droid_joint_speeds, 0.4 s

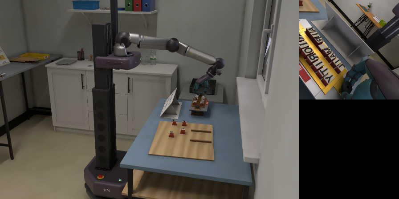R joints -22 97 -73 36 61 106 149, 611 7 78, 0 0 -100, -95 -32 0, 19, tips 15 31 124, 24 65 125, 6 64 125, -10 43 56, -22 42 51. Torso joints 846. Base. Camera 738 -2013 750, -22 91 -34, 97 24 1

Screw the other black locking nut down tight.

[0.01, 0.00, 0.01, -0.01, 0.00, 0.01, 0.01, 0.96, -0.001, -0.009, 0.005, 0.002, 0.009, 0.004, 0.000, 0.007, 0.004, 0.000, 0.000, 0.000, 0.000, 0.000, 0.000, 0.000, 0.000, 0.000, 0.000]
